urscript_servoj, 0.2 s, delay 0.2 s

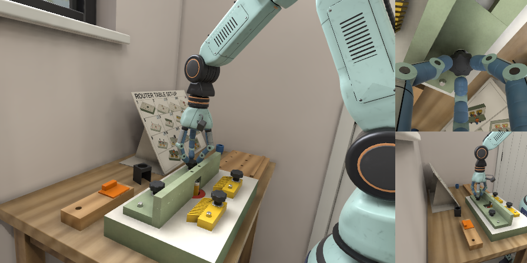R joints 21 9 115 6 45 -22, 370 -146 77, 0 1 -100, 100 -6 0, 25, tips 0 -21 147, 18 11 147, -18 10 147. Torso joints 171. Base. Camera 167 481 312, 29 -93 -23, -94 -32 10
servoj([0.3736, 0.1637, 2.0147, 0.1103, 0.7861, -0.3895])
rq_move(209)
set_thumb([0.000, -0.021, 0.147])
set_index([0.018, 0.011, 0.147])
set_middle([-0.018, 0.010, 0.147])
set_torso([0.171])
set_base([0.000, 0.000, 0.0000])

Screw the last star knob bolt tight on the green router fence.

servoj([0.3716, 0.1626, 2.0159, 0.1053, 0.7842, -1.3400])
rq_move(210)
set_middle([-0.019, 0.010, 0.147])
